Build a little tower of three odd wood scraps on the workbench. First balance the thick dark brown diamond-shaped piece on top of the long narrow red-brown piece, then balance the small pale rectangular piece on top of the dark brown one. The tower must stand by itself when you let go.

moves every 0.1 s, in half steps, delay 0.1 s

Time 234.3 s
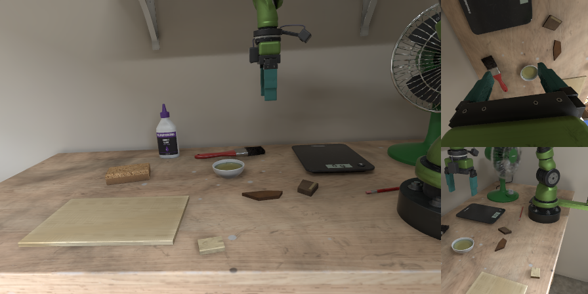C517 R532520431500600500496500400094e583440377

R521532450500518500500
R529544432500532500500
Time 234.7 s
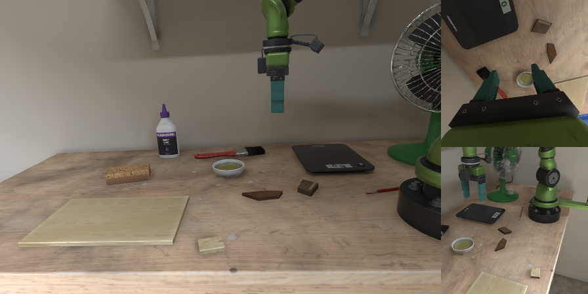C517 R537527420500600500479500402069e588438372

R534558418498546499500
R533562420498546499500
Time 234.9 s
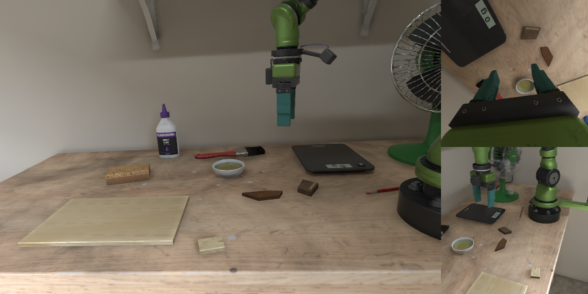C517 R541534410500600501462501407069e591437367

R531566426500546500500
R528572434500544500500
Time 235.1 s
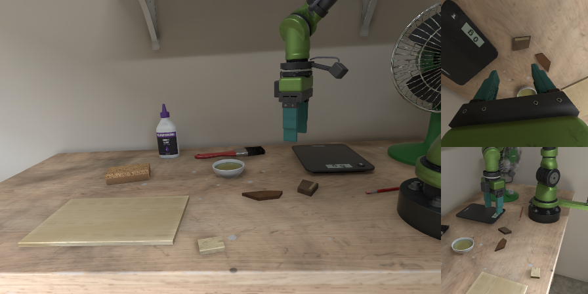C517 R544541402500600500447500415069e593436365

R520570452500534500500
R510560476498520499500
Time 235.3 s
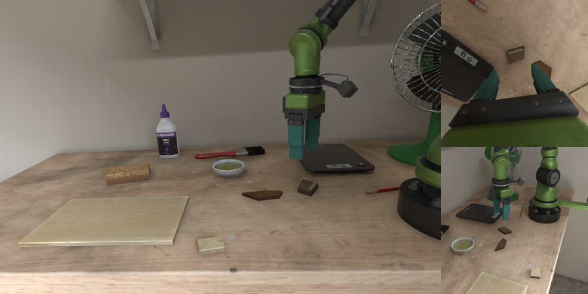C517 R547549395500600500435500424069e593436364

R503542492
R500522500500502500500
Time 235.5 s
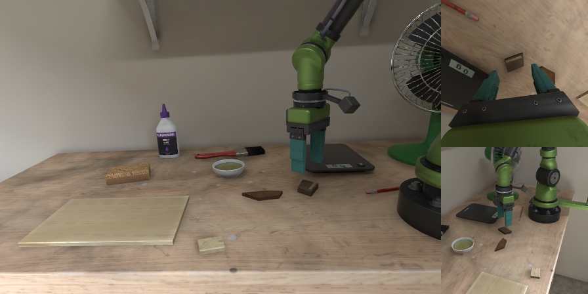C517 R548555394500600500430500428069e590437366

R499508502
hold
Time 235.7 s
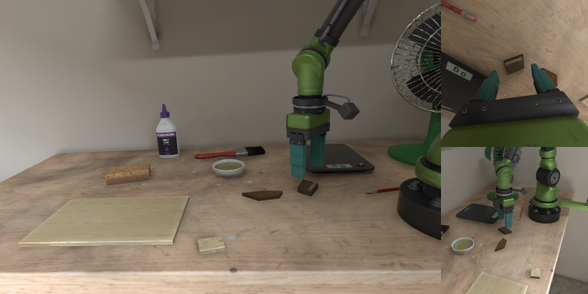C517 R548556394500600500430500429069e588437368

R500500500
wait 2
R500512500
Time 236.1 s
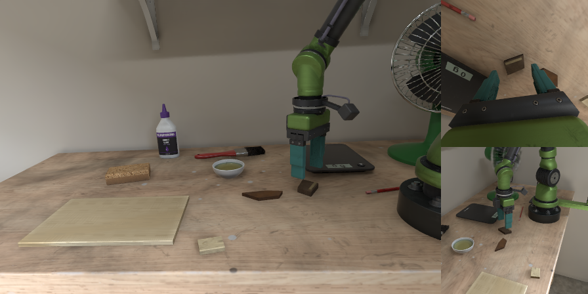C517 R548556394500600500430500429069e588437368

R500532500
R500544500
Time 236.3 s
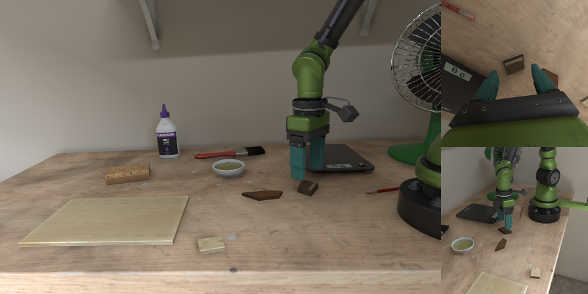C517 R548558394500600500430500428069e587438368

R500542500
R500532500
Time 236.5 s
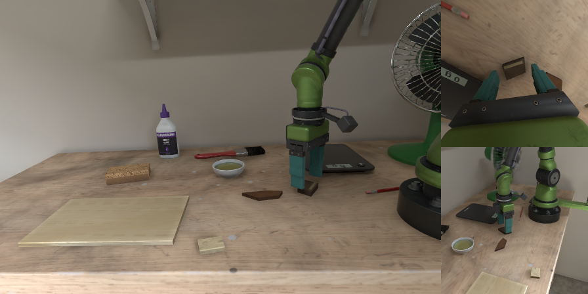C517 R548563394500600500430500428069e583439371

R500520500
R500508500
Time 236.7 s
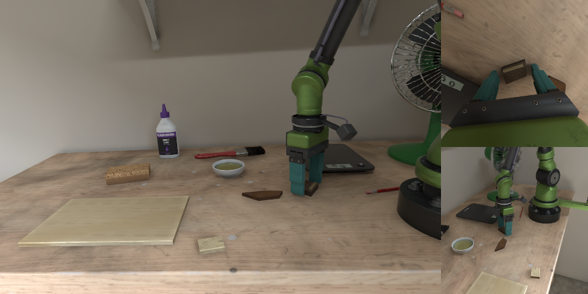C517 R548566394500600500430500429069e579440373

R500502500
hold
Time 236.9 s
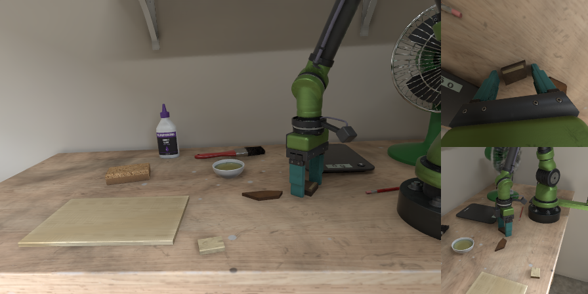C517 R548567394500600500430500429069e578441374

hold
R500500500500500500477
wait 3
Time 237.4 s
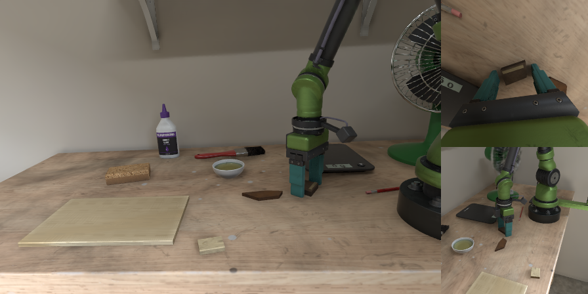C517 R548567394500600500430500429058e578441374

hold
hold
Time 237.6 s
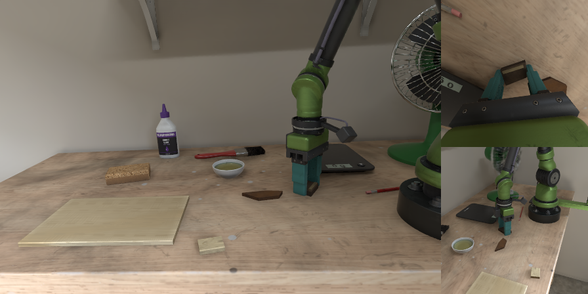C517 R548567394500600500430500429048e578441374

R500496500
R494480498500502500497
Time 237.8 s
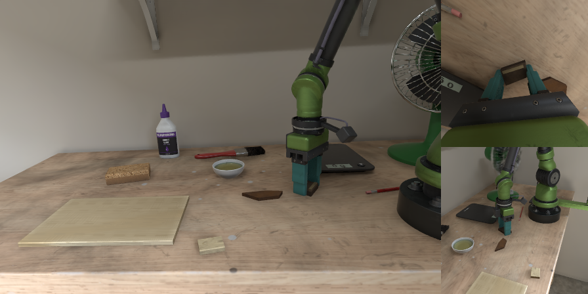C517 R548567394500600500430500429048e578441374

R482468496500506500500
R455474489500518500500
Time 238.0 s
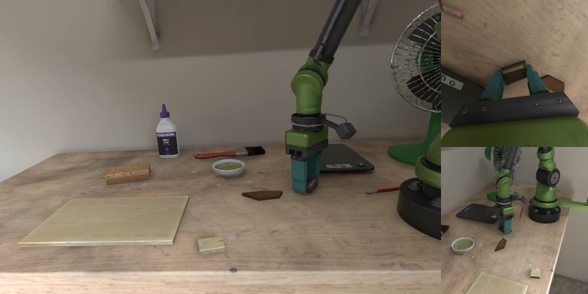C517 R547564393500600500429500429048e580440373

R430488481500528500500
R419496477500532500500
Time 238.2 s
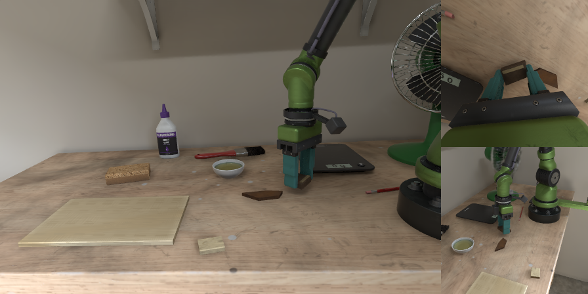C517 R541562392500600500424500435049e580440371

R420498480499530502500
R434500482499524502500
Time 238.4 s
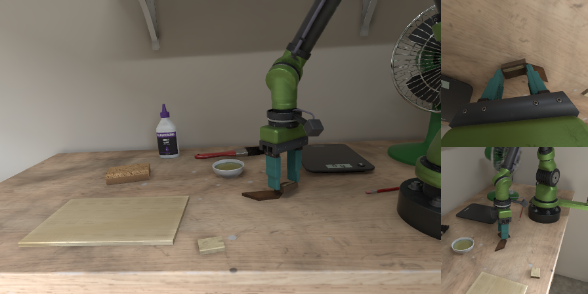C517 R532562390501600500417501445049e575441371

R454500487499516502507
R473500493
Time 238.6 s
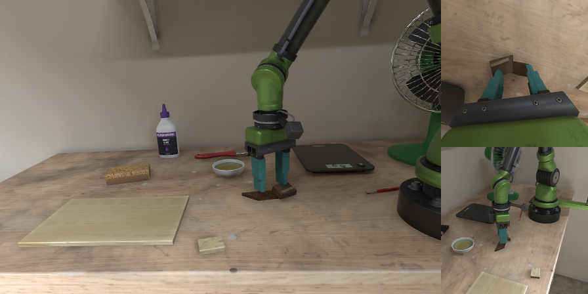C517 R526562388500600500412500452049e571443370

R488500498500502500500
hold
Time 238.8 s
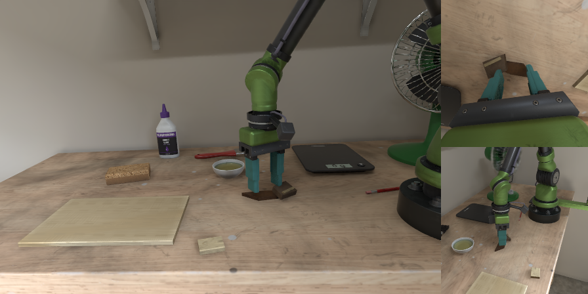C517 R523562387500600500411500454049e569444370

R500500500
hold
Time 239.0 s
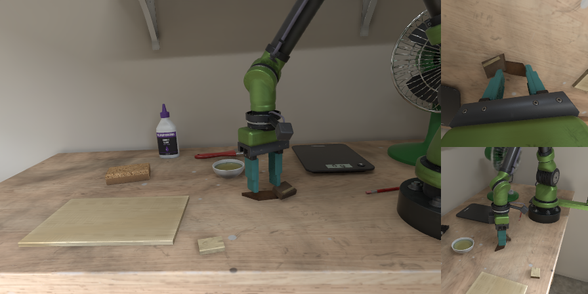C517 R523562387500600500411500454046e569444370

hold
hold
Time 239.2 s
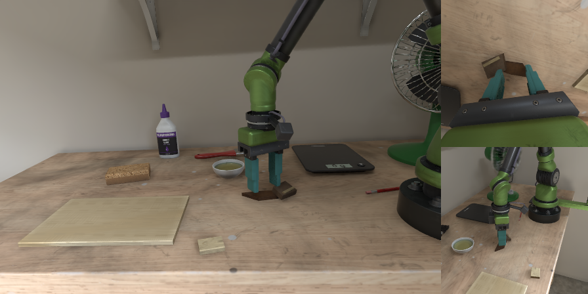C517 R523562387500600500411500454046e569444370

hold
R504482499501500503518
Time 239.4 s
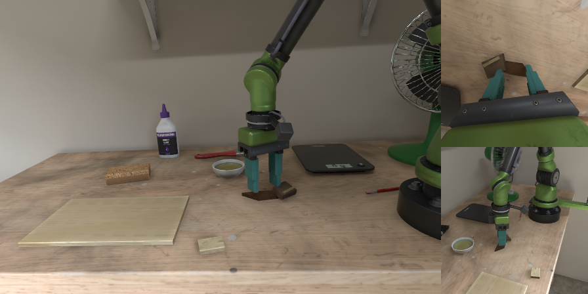C517 R523562387500600500411500454046e569444370

R513468500504498508500
R529478501509496518500
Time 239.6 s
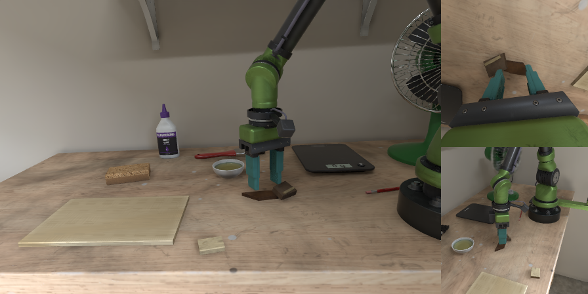C517 R524559387499600501411499454049e570443370

R543496504513496525500
R546506503514496528500
